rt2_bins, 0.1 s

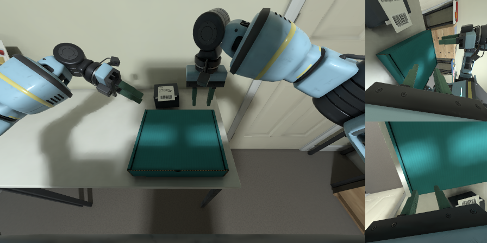R 568 -67 144, 0 0 -100, 0 100 0, 40. L 568 151 163, -20 -84 -50, -46 -37 81, 39. Base. Head 0 49. Camera 232 0 422, 66 0 -75, 0 -100 0

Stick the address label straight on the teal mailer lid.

0 128 128 128 128 128 128 161 135 132 125 122 136 136 175 128 128 128 128 128
